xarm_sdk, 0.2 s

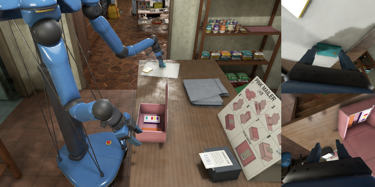R 488 -350 946, 49 28 -82, -14 96 24, 50. L 452 635 823, 33 7 -94, -21 98 0, 74. Base. Camera 648 -916 1571, -20 80 -56, 97 23 -2
right.set_servo_cartesian([487.8, -350.5, 945.7, 163.9, 30.9, -179.9])
right.set_gripper_position(452)
left.set_servo_cartesian([451.7, 635.4, 823.4, 179.9, 19.8, -168.0])
left.set_gripper_position(672)
base.move(0.0, 0.0, 0.0)

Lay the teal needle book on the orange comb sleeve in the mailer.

left.set_servo_cartesian([451.9, 635.4, 841.0, 180.0, 19.8, -168.0])
left.set_gripper_position(651)
base.move(0.0, 0.1, 0.0)
